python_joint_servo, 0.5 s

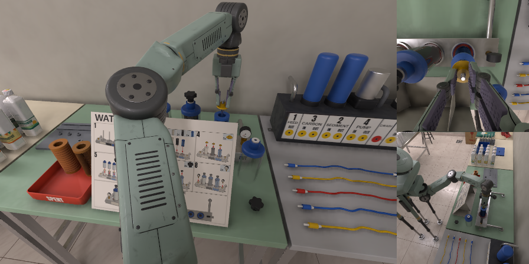R joints -24 118 90 60 66 104 -31, 820 -95 241, 0 0 -100, -14 -99 0, 19. Torso joints 601. Base. Camera 243 -1 544, 79 -1 -61, -1 -100 0
arm.servo_j([-0.419, 2.057, 1.566, 1.047, 1.146, 1.813, -0.536])
arm.gripper.move(0.019)
torso.move(0.601)
base.move(0.000, 0.000, 0.000)

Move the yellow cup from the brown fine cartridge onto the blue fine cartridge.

arm.servo_j([-0.454, 2.016, 1.578, 1.135, 1.160, 1.751, -0.571])
arm.gripper.move(0.014)
